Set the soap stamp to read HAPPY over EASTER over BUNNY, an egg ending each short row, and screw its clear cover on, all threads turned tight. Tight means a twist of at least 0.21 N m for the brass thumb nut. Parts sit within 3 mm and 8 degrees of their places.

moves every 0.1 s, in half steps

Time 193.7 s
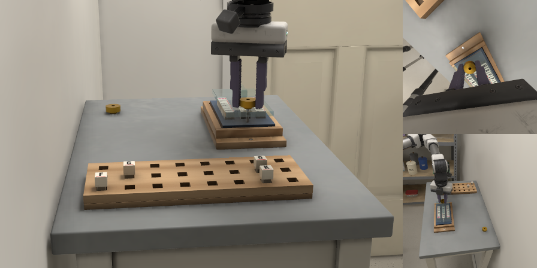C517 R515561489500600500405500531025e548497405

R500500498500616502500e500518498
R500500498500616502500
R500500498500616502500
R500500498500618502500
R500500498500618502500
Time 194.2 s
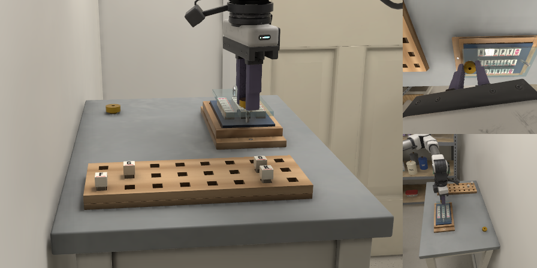C517 R515561489501600500478500598025e548500405

R500500498500616502500
R500500498500616502500
R500500498500616502500e500514500
R500500498500616502500
R500500498500610502510
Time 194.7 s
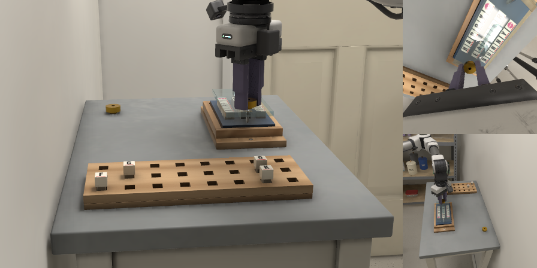C517 R515561489500600500571500570025e548502405

R500500498500574502509
R500500498500532500500
R500500498500508500500
hold
hold
hold
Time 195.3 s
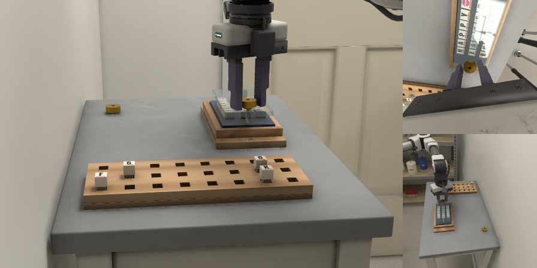C517 R515561489500600500586500551034e548503404

hold
hold
R500500500500454500500
R500500500500408500500
R500500500500384500500
R500500502500384500500
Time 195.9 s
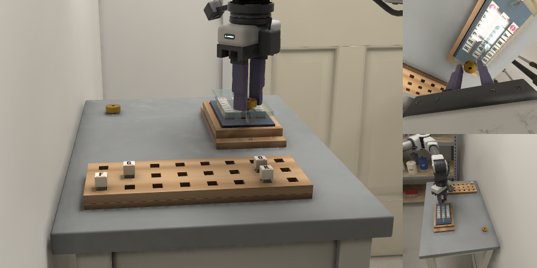C517 R515561489500600500550500586034e548501405

R500500502500384500500e498498502
R500500500502384498500
R500500500502382498500
R500500500500382500500
R500500500500384500500
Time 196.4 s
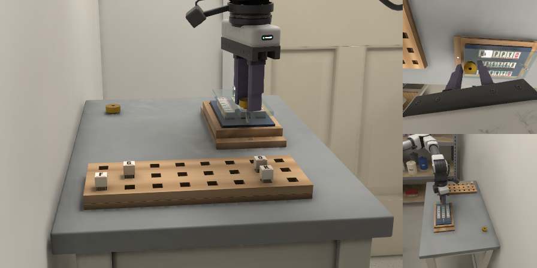C517 R515561489500600500452500588034e548500405

R500500500500384500500
R500500500502382500500
R500500500502382500500
R502500500500384498500
R500500500500384498500
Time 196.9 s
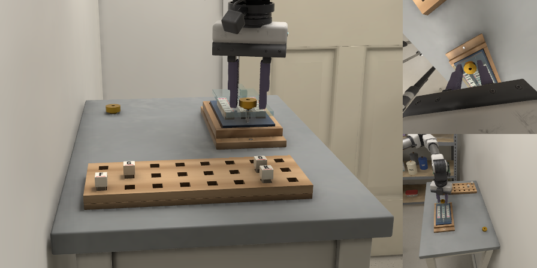C517 R515561489500600500400500504034e548496405

R500500500500384500500
R500500500500382500500
R500500500502382500500
R500500502502382500500e502492500
R500500500500384500500
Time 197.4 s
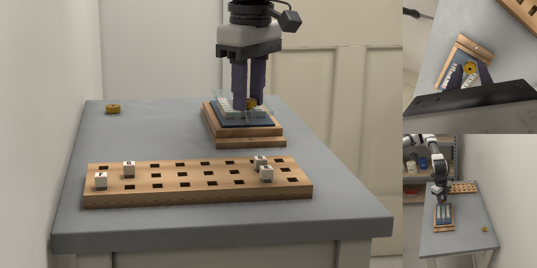C517 R515561489500600500445500416034e549493405

R500500500500384500500
R500500500500384500500
R500500500502384500500
R500500500500382498500
R500500500500382498500
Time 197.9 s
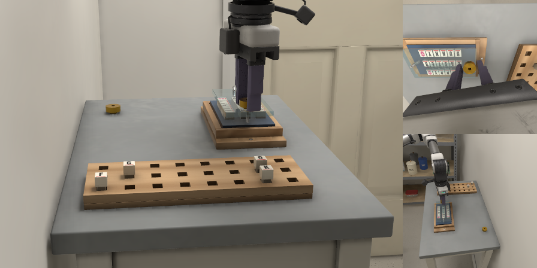C517 R515561489500600500533500406034e549488406

R500500500500384500500
R500500500500384500466
R500500500502384500500e502484504
R500500500502390500500
R500500500500428500500
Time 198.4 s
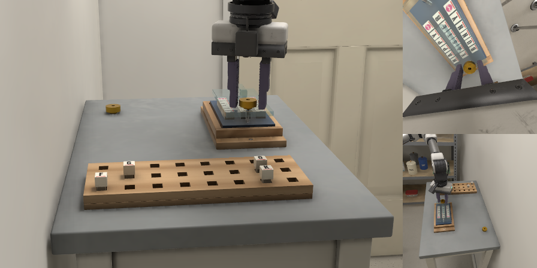C517 R515561489500600500599500489034e550483408

R500500500500478500500
R500500500500540500500
R500500500500588500500
R500500500498612500500
R502500500498616500500e496526494
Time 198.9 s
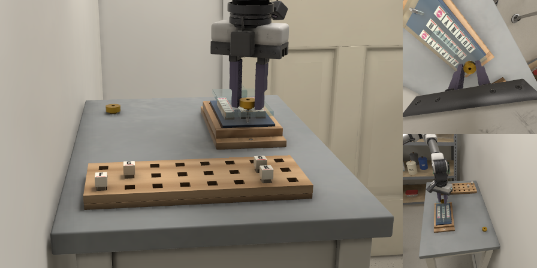C517 R515561489500600500588500453027e549484407

R502500500500616500500
R502500500500616500500
R502500500500618500500
R502500500500618500500
R502500500500616500500
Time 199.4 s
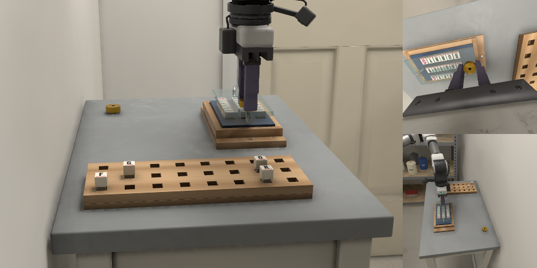C517 R515561489500600500506500400027e549490406

R502500500500616500500
R502500500500616500500e498522498
R502500500500618500500
R502500500500618500500
R502500500500616502500
